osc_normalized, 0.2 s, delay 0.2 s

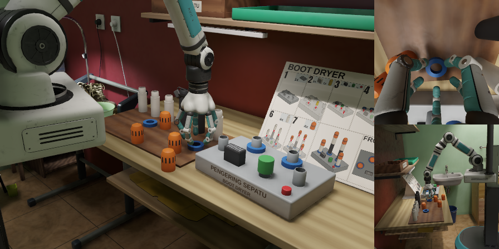R 534 167 811, 0 0 -100, 73 -68 0, 63, tips 0 -39 147, 37 -12 147, 23 31 147, -23 32 147, -37 -12 147. Base. Camera -1 -692 1254, 47 80 -37, 87 -50 1

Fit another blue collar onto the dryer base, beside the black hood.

[-0.009, 0.021, -0.081, -0.015, 0.000, 0.014, 0.21, 0.000, 0.000, 0.000, 0.000, 0.000, 0.000, 0.000, 0.000, 0.000, 0.000, 0.000, 0.000, 0.000, 0.000, 0.000, 0.000, 0.000, 0.000]
